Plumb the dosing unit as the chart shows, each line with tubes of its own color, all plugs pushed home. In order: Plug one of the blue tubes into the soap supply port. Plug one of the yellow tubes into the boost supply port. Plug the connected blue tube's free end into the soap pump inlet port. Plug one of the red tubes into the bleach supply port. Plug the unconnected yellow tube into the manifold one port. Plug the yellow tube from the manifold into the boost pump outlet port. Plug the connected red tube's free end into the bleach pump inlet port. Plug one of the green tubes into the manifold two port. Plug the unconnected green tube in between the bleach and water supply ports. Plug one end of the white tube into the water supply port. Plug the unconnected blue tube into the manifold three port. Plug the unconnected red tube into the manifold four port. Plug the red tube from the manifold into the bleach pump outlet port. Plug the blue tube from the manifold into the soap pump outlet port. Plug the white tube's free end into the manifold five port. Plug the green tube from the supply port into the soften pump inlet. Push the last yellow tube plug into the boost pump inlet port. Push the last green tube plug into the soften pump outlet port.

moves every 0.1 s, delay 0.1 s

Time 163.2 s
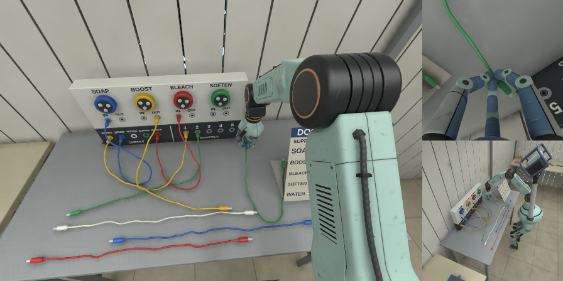C549 R535656378500600500463500593000t500494648i511506648m495503648e543541308 E494549

R500455500
R500454500
R500455499
R500462499
R500469500
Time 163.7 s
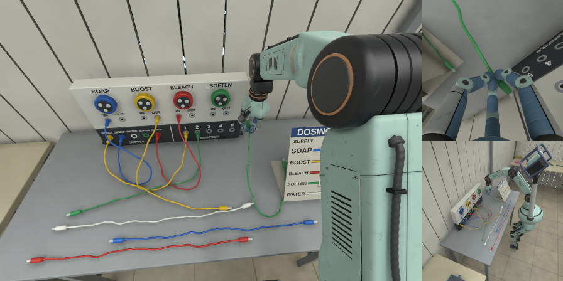C549 R535633379500600500463500593000t500494648i511505648m495503648e544532299 E494549

R500475501
R500482500
R500491500
hold
R500500500
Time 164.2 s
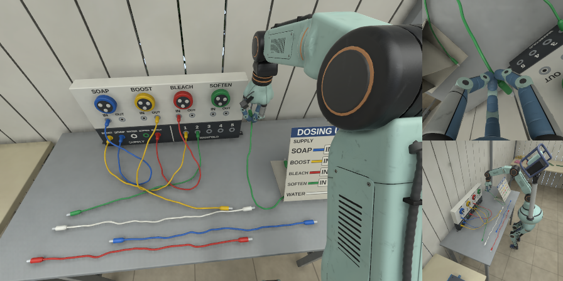C549 R535618379500600500463500593000t500494648i511505648m495503648e545529296 E494549

hold
hold
B499503500
B498507500
B498512500
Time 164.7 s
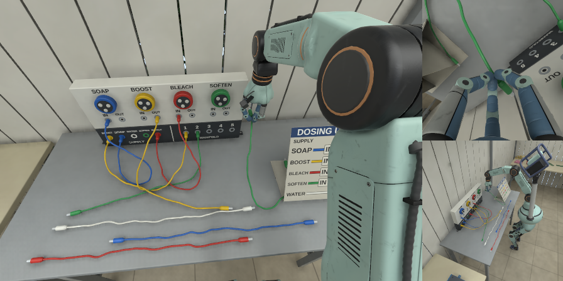C549 R535618378500600500463500593000t500494648i511505648m495503648e544529296 E494549

B497517500
B496522500
B494526500
B494529501
B493532501
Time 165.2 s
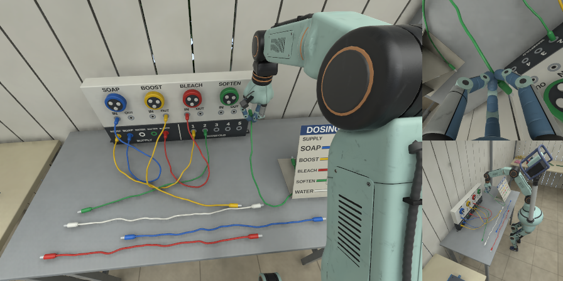C549 R535618378500600500463500593000t500494648i511505648m495503648e544529296 E494549

B493534500
B493536500
B492537500
B492537500
B492536500
